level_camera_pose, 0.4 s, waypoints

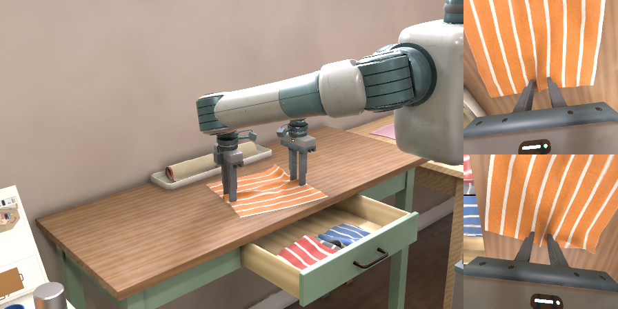R 198 748 1760, 0 100 0, -58 0 82, 34. L -36 749 1652, 0 100 0, 43 0 -90, 33. Base. Camera 1622, -1 34 94, 100 4 0
R550687690500600500442500582034 L491687663500600500543500410033 B500500500

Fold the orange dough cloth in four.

R550688690500600500442500582020 L491688663500600500542500409020
